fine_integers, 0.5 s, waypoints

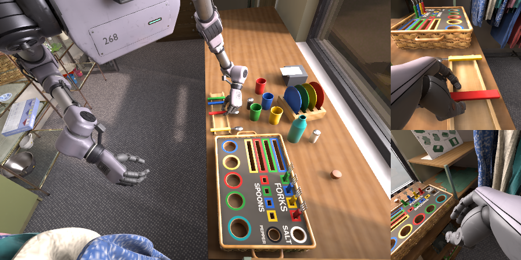R 177 -156 273, 9 72 -69, 96 -25 -14, 26, tips 15 26 125, 22 67 125, 5 67 125, -13 68 122, -33 68 109. L 3 391 30, -29 -45 -84, -91 40 10, 14, tips 15 -26 124, 22 -67 125, 5 -44 74, -11 -40 66, -27 -38 59. Base. Camera 583 -185 851, -54 34 -77, 62 78 -9
17665,-15591,27313,-19868,-14428,-7209,2614,1522,2602,12452,2229,6742,12532,500,6691,12540,-1262,6778,12181,-3253,6833,10946,337,39053,2978,14592,-21585,2971,1444,1484,-2588,12374,2223,-6674,12535,500,-4390,7392,-1131,-3999,6561,-2710,-3784,5928,0,0,0

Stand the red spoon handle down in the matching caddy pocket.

17665,-15574,27314,-19862,-14427,-7209,2583,1528,2563,12450,2227,6718,12557,500,6719,12543,-1298,6769,12185,-3238,6838,10943,326,39076,2965,14498,-21555,2934,883,1484,-2988,12374,2123,-6274,12535,500,-4383,7338,-1139,-3998,6570,-2714,-3781,5913,3,-3,-3
